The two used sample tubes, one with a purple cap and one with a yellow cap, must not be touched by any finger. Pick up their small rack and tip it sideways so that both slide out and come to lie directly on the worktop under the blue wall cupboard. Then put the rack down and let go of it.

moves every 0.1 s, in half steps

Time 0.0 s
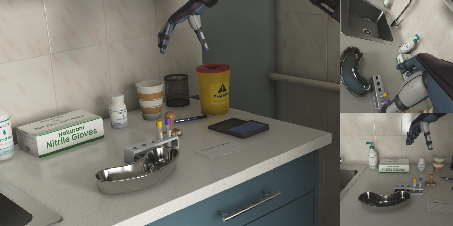C517 R504560577500600500400500510081t513490603i518589604m503590605r489590602l476588586e574517625

R501498497
R497500497500506500500
R489504498502514499500
R477508500502524499500e485490471
R468514501502530499500e483484457
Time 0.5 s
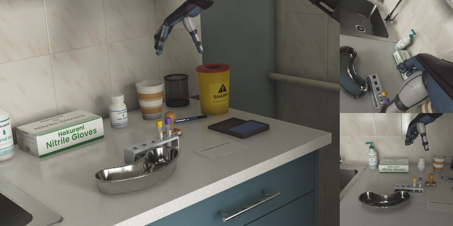C517 R500561577501600500402501522081t513490603i518589604m503590605r489590602l476588586e572516621

R462520501503534501500e476486451
R460526501503536501500
R456536503504538501500
R455544503504536499500
R454552502502536499500
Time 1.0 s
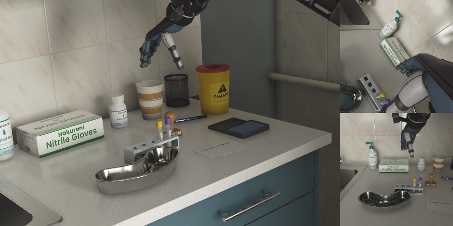C517 R489570579502600502415501552081t513490603i518589604m503590605r489590602l476588586e563517608

R452560502503536501500
R451570505504536501500
R451580505504534501500
R456582503503532501500
R463578503503528501500
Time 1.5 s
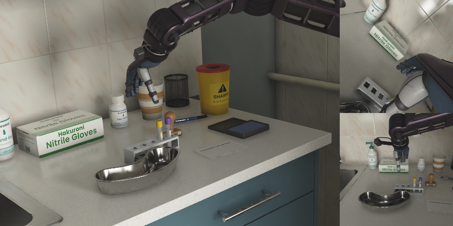C517 R476590580504600504435500576081t513490603i518589604m503590605r489590602l476588586e551532594

R471568502503522501500
R479556501503518501500
R489536500502512499500
hold
hold
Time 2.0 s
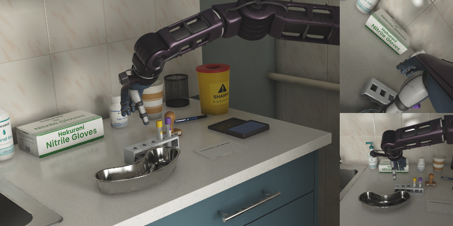C517 R472601581505600504444499583081t513490603i518589604m503590605r489590602l476588586e546545585

hold
hold
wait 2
R501498496
hold
R503498497
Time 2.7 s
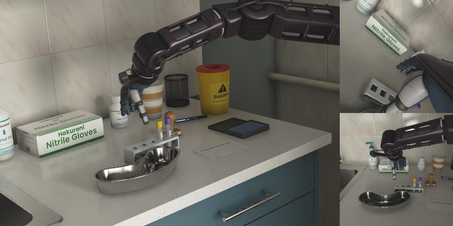C517 R472600581505600505444499583081t513490603i518589604m503590605r489590602l476588586e546545585

hold
hold
R493518505t500505501i500495501m500495500r500495500l500497502
R484542510499500503500
R483562510i500495501m500495500r500495500l500497502
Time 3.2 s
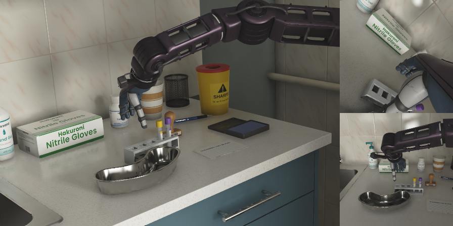C517 R470605582504600504444499583079t513493604i518585605m503586605r490586602l476586587e546549584

R483568510498500501500t500506501m500499500l500498501
R489560506t500513502i500494501m500498500
R497542503t500501500i500499500
R500520500t500497499i500501499
Ri500503499
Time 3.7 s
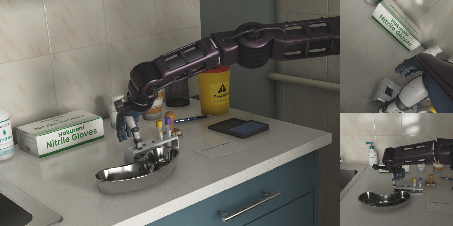C517 R467618584504600503444500583071t513499605i518581606m503583605r490584602l476584588e545561579

hold
hold
R506522504498496501500t500512500i500487500m500488500r500488500l501493503
R507542508t500513500
R508546510t500512500i500488500m500488500r500489500l500493503
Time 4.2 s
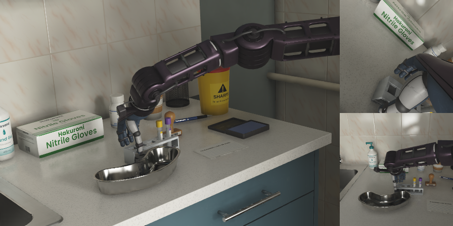C517 R468622585504600502443500582056t513505605i518573605m503574605r490575602l477579590e545563582

R508536506t500512500i500488500m500488500r500488500l500488501
R507524502t500512500i500488500m500488500r500488500l500486501e504518511
R506516500t500511500i500488500m500488500r500488500l500489500e503514508
Rt500510500i500499500m500495500l500494500e501510504
Rt500507499i500497499m500499499r500496500l500501500
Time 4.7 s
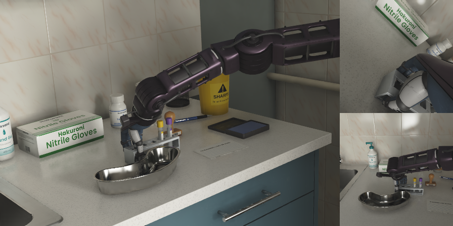C517 R469628586503600502443500582035t513514605i518561606m503562606r490560602l477565592e545566584

R501508497l500501500
Rt500509498i500493499m500496499r500496500
Ri500494499
hold
R501508497500498500500
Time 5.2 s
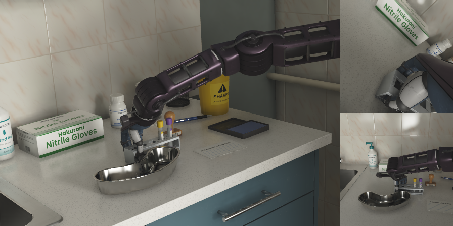C517 R469628586503600502443500582032t512516604i518560605m503562605r490555602l477566592e545566583

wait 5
Rt501510499i500496500m500496499
hold
Rt501512498i500495499m500495499r500499499
Rt501513498i500494499r500498499
Rt501515497i500493499
R502506499
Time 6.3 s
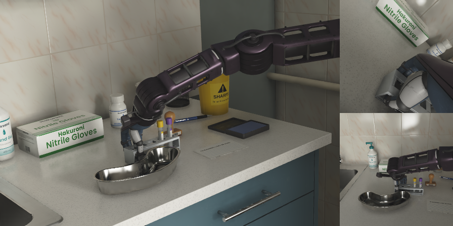C517 R469627586503600503442499582030t512517604i518558605m503561605r489554602l477566592e545566584

R502498499t501517496i500492498m500494498
R502488499t502519496i500491498m500493498
R501466497
R503448497t501521495i499490497
R505458496
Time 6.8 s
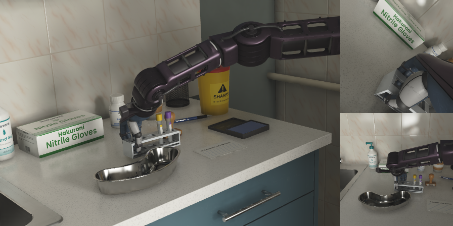C517 R469622586503600502442500582027t513518604i518559606m503557604r489555602l477566592e545561586

Rt501522493i499487496m501496499r500497499
Rt501521493i500484496m501496499
Rt501520494r501495499l500499500
Rl500498500
R502496499t501520494i500485497r501494498
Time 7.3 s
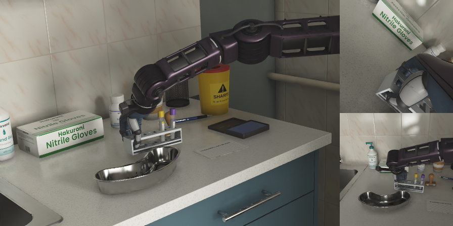C517 R469620586503600502442500582018t514524602i517558604m504553603r490556602l477566592e545560587

R499486504498506505500t500521493i500484496m500498500
R496476508494512513500t500522493l500498500
R494466513488518519500t500523491i499483495m500497499
R491460516485520524500t501524491
R488458519484522527500t501525491i499482495m500496499l501497500
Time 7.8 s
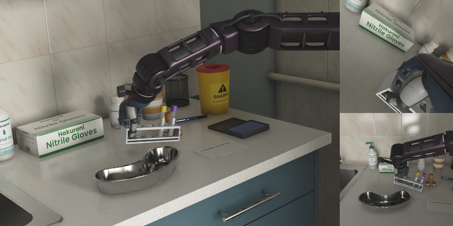C517 R466613589488599494454500589018t514525602i517558604m504552603r490555602l477565592e546555592

R486462520485522524500t501526490
R483466519485522524500t501527489i500481494
R481468519484522527500
R481470519484522527500t501529488i500480494m500496498
R481472519483524525500
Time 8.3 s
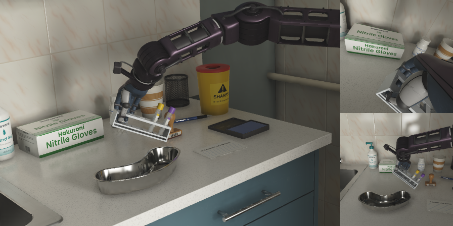C517 R461605594465592485470504595017t514525602i517557604m504552604r490555602l477565592e547551599

R481476519485522524500t501530487i500479494m500495498
R480476520486522526500t502531486i500478493m500495498
R480478520486522526500t502532485i499478493r500494498
R480480522484522527500
R482484521484522527500t502534484i498477492m500494498
